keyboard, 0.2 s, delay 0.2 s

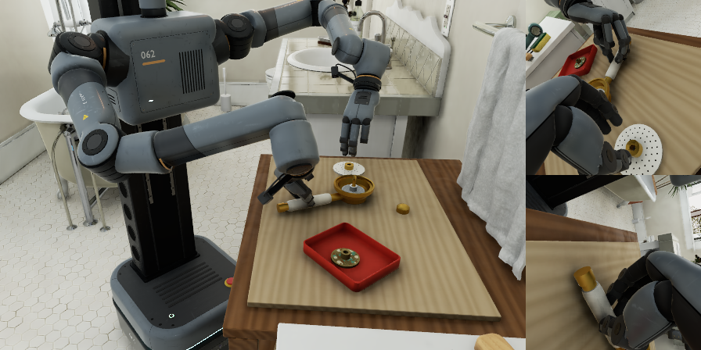R 86 455 747, 48 85 22, -42 0 91, 12, tips 17 32 122, 25 62 124, 6 59 124, -14 43 57. L 210 415 920, 0 100 -1, 35 1 94, 30, tips 17 -23 123, 26 -70 125, 6 -70 125, -13 -40 67. Camera 490, 0 47 88, 100 1 0

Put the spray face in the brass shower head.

R> x12
